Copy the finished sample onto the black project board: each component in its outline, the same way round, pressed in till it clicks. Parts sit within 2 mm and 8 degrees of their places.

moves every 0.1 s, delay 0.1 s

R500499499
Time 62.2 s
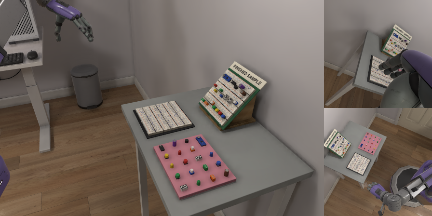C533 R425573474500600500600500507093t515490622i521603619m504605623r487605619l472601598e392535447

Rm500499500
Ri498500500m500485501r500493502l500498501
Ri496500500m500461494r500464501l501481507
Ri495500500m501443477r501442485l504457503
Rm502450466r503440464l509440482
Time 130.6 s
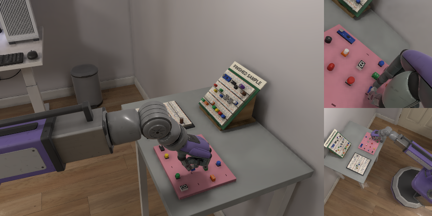C533 R523632378500600500593500537000t516540622i516560622m507534579r492530572l483531564e474585359

R498486505
R497489510
R495492517
R493494523
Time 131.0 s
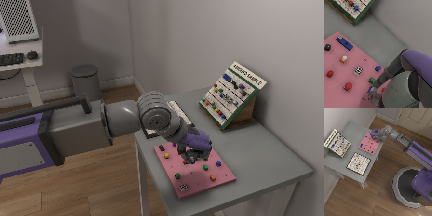C533 R523627380500600500593500537000t516540622i516560622m507534579r492530572l482531564e474580361

R492496531
R490498538
R489499545
R487499551
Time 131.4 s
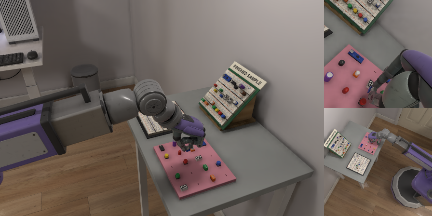C533 R520625392500600500593500536000t516540622i516560622m507534579r492530572l482531564e471579371

R486499554
R486499553
R488499548
R489500543
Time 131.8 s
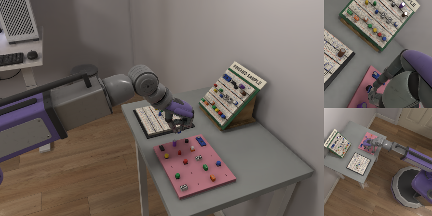C533 R514625413500600500593500536000t516540622i516560622m507534579r492530572l482531564e467579389

R491501535
R492502528
R494504520
R496507514
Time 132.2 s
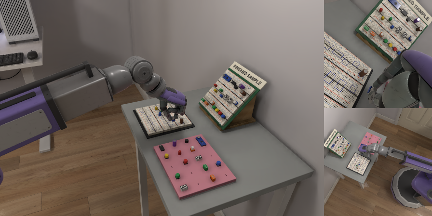C533 R510626428500600500593500536000t516540622i516560622m507534579r492530572l482531564e464580402

R498511508
R499513503
R499512499
R499509498
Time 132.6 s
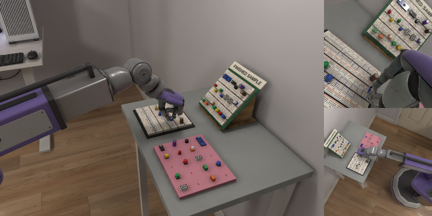C533 R509631433500600500593500537000t516540622i516560622m507534579r492530572l482531564e464583405

hold
hold
hold
R500501500
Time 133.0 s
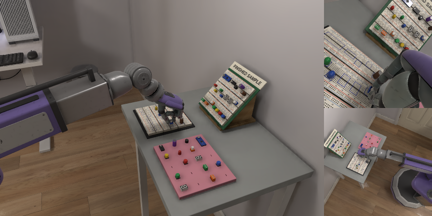C533 R509633433500600500593500537000t516540622i516560622m507534579r492530572l482531564e463585405

R500503500
R500504500
R500503499
hold
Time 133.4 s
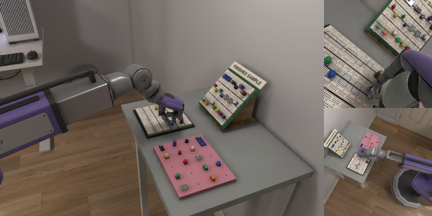C533 R509635433500600500593500537000t516540622i516560622m507534579r492530572l482531564e464586405

hold
R499499499
hold
hold
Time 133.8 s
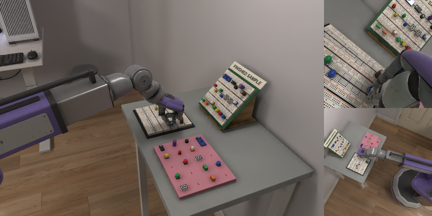C533 R509635433500600500593500536000t516540622i516560622m507534579r492530572l482531564e464587405

R500500499t500506498
R500502499r500500498l501500500
R499503499
R499502499m500500499
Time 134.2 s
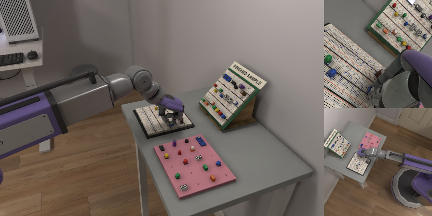C533 R509636433500600500593500537000t516540622i516560622m507534579r492530572l483531564e464587405

hold
Ri501495499r500500498
Rt501507497m500499499r500500497l501500499
Rt501508497i501494499m500499498r500499496l501500498
Rt501509496i500493498m500499496r500499496l501500497
Rt500504498i500496499m500500498r500500499l500500499
R500499500t500499500i501500500m500500501r500501502l500500502
R500498499i500501500
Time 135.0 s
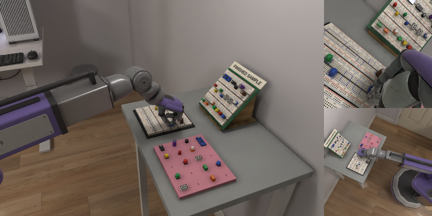C533 R509636433500600500593500536000t515540621i516560622m507533575r492529568l483531560e464588405

Rt500499500
Rt500499500i500501500
Rt500499500i500501500
R499495500t500495500i499505501m500501501l500500501
R499488500t500490500i499508501m500501503r499500503l500500504
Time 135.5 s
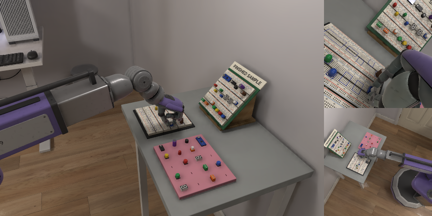C533 R509636433500600500593500537000t515538622i516562622m507533577r492530571l483531563e464588405

R501480496t500490500m500501505r499501503l500501506
R504475490t500493500i500503500m499502507r499501503l500501506
R509477479r500501503l500502504
R515485465m500501504l500501502
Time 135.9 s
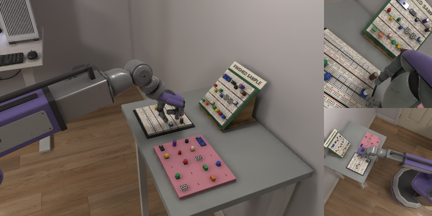C533 R510629431500600500593500536009t515528622i515569623m507535583r491531575l482531567e464582404

R520492454r500500501l500501502
R522497449m500500501r500500501
R523499448l500500502
R523499448
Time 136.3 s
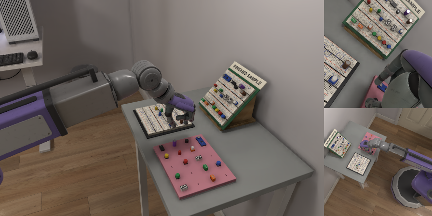C533 R518625415500600500593500537011t515527622i516569623m506536587r491531578l482532569e471579390

R523499448
R522499450
R520501454
R517505460
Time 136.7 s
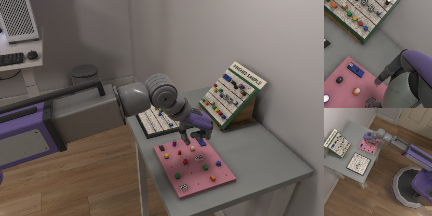C533 R527625395500600501593500537011t515527622i516569623m506536587r491532578l482532571e479579373

R512510470
R507515481
R503515491
R501512496
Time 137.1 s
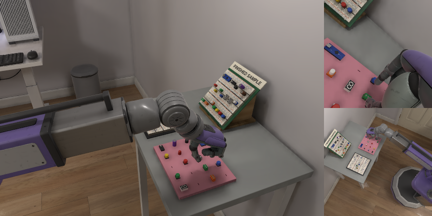C533 R533629383500600501593500537011t515527622i516569623m506536587r491532578l482532571e484582363

R500506499
R499502500
hold
hold
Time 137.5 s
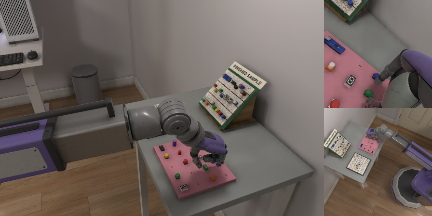C533 R534633382500600500593500537011t515527622i516569623m506536587r491532578l482532571e484585363

hold
R499502499500501501500
R499505499
R499506499
R499506499
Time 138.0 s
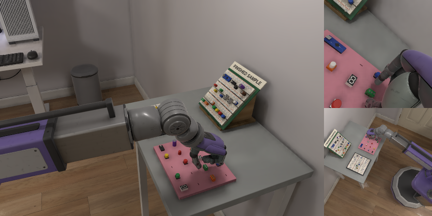C533 R533634382499600500593500536011t515527622i516569623m506536587r491532578l482532571e484586363

R499504499
R500502499
hold
Rt500503500i500499500
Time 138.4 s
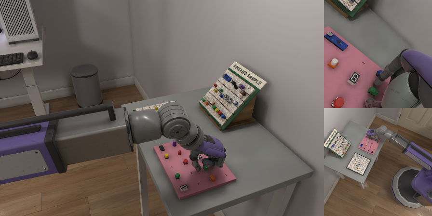C533 R533636382499600500593501536011t515527622i516569623m506536587r491532578l482532571e484588363

R499499499t500506500i500496500
Rt500509500i500493499
Rt500504501i501491499
Rt500503500i501493499
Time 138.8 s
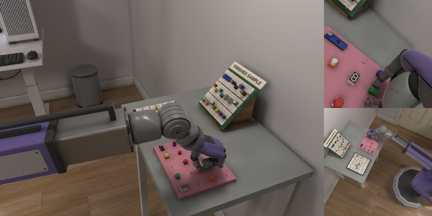C533 R533636382499600500593501536004t515532622i516565623m506536587r491532578l482532571e484588363

Rt500500499i500503501
Rt500508498i500498500m500500499r500499498l501500499
Rt499500500i500498500m500501500r500500499l501500500
Rt500498501i500499500
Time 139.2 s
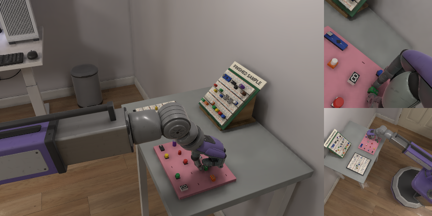C533 R533636382499600500593501536000t515536621i516562622m506536586r491531578l482532570e484588363

Rt501502499i501496499m500500499r500500499
Rt501509497i501490497m500498496r500499496l501500497
Rt501512496i502488497m500498496l502499496
Rm500498496r500499496
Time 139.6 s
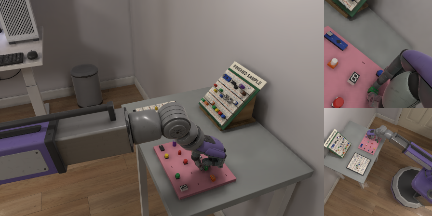C533 R533636382499600500593501536000t515537621i517558621m506536585r492531577l482532569e484588363

Rm500498496r500499496l502499496
Rt501509497i501491497m501499496r500499496l501499496
Rt501506498i500495498m501499496r500499496l501499496
Rt501505499i500497499m500499496r500499496l501500497
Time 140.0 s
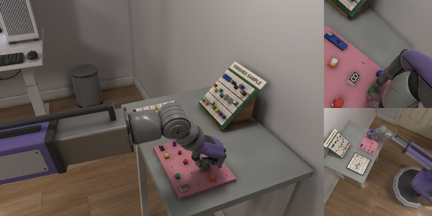C533 R533636382499600500593500536000t515538621i517557621m506534580r492530573l483530564e484588363

Rt500503499i500498499m500499496r500499496l500501499
Rt500503499i500499500m500500499r500500497l500501501
Rm500501502r500501500l500501503
Rm500501504r500501501l500501504
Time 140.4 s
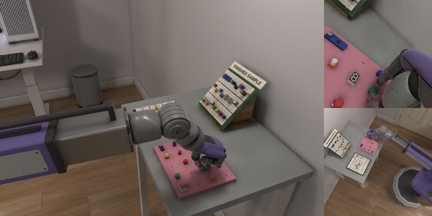C533 R533636382499600500593500536000t515537622i516558621m507533575r492529569l483530561e484588363

R499498499
R499496499r499500500
R499494499
R500493500
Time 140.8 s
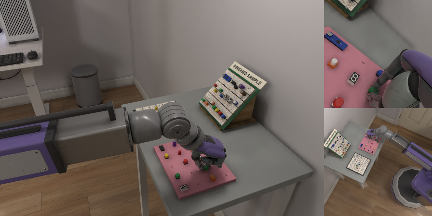C533 R533636382499600500593500536000t515537622i516558621m507534579r492530571l483531564e484588363

R500492500
hold
R499497499
hold
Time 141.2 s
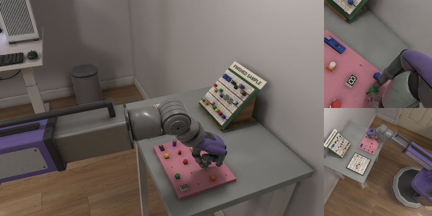C533 R533634382499600500593501536000t515537622i516558621m507534579r491530571l482531564e485586363

hold
R499496499
R499492499
R499487499
R499484500
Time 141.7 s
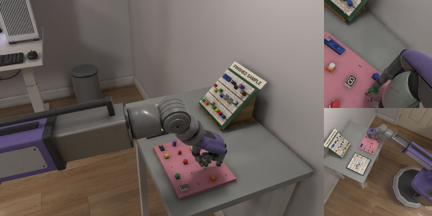C533 R533632382499600500593501536000t515537622i516558621m507534579r491530571l482531564e484585363

R497485503
R494489508
R490492514
R486494519
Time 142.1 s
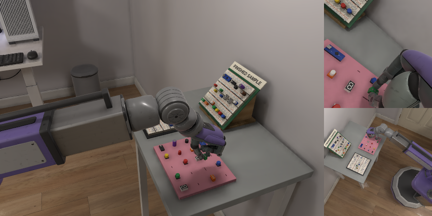C533 R532627384499600500593500536000t515537622i516558621m507534579r491530571l482531564e484580364

R481496526500501501500
R477497531
R473498538
R470499542
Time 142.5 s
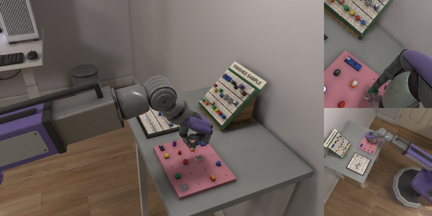C533 R524626395499600500594501535000t515537622i516558621m507534579r491530571l482531564e477579373

R468499546501501501500
R467499548
R466499549501501501500
R466499548500501501500
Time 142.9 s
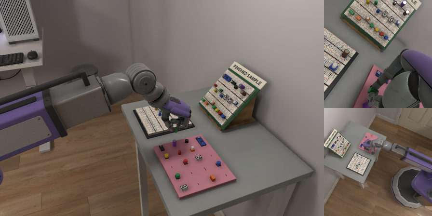C533 R511626414498600500594502534000t515537622i516558621m507534579r491530571l482531564e466579388

R466499548500501502500
R466499549
R467499548501501501500
R468499546501501501500
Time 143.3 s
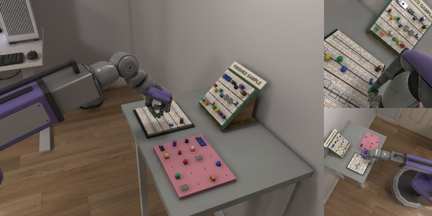C533 R497626434497600500595503532000t515537622i516558621m507534579r491530571l482531564e455579404

R471500540
R474500536501500501500
R480501529
R484502524
